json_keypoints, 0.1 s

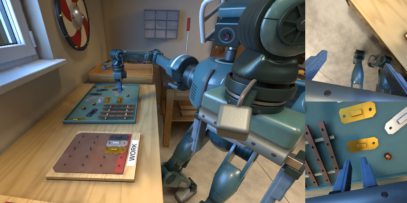R 278 -499 92, 0 1 -100, -53 -85 -1, 19. L 415 243 250, 0 0 -100, 0 -100 0, 110. Base. Camera 613 307 455, -52 -72 -46, -82 58 2
{"right": {"points": [277.4, -499.6, 212.1, 287.7, -482.1, 92.3, 267.3, -515.0, 92.0]}, "left": {"points": [414.6, 243.2, 370.3, 414.7, 178.0, 250.4, 414.6, 308.0, 250.2]}, "base": [0.0, 0.0, 0.000]}

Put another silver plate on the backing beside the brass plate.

{"right": {"points": [251.2, -549.5, 212.1, 261.2, -531.9, 92.3, 241.4, -565.1, 92.0]}, "left": {"points": [414.7, 243.0, 370.3, 414.8, 177.9, 250.4, 414.7, 307.9, 250.2]}, "base": [-0.1, -0.1, 0.000]}
